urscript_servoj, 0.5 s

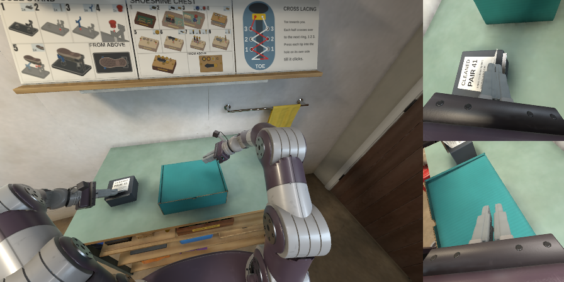R joints 7 16 27 89 -117 -58 -121, 512 -77 182, 23 73 -64, 95 -30 1, 9. L joints 47 26 37 72 -128 -72 -170, 453 360 109, 40 -67 -63, -89 -11 -44, 0. Torso joints 597. Base. Camera 25 -15 703, 76 -14 -64, -18 -98 0
servoj([0.1274, 0.2834, 0.4779, 1.5511, -2.0350, -1.0066, -2.1191]) # right
rq_move(229) # right
servoj([0.8123, 0.4619, 0.6521, 1.2605, -2.2401, -1.2587, -2.9696]) # left
rq_move(254) # left
set_torso([0.597])
set_base([0.000, 0.000, 0.0000])

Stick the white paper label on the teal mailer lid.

servoj([0.1272, 0.2851, 0.4761, 1.5486, -2.0368, -1.0079, -2.1156]) # right
rq_move(254) # right
servoj([0.8023, 0.4572, 0.6226, 1.2461, -2.2517, -1.2850, -2.9152]) # left
set_base([0.000, 0.000, -0.0002])
